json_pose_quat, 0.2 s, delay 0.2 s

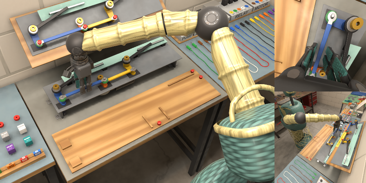R 816 22 134, 1 0 -100, 100 -9 1, 30. Camera -17 416 1120, 51 -42 -75, -61 -79 3
{"arm": {"position": [0.816, 0.022, 0.134], "rotation": [0.003, 0.739, 0.674, 0.004], "gripper": 0.030}}

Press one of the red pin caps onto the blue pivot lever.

{"arm": {"position": [0.793, 0.005, 0.158], "rotation": [0.003, 0.742, 0.671, 0.004]}}
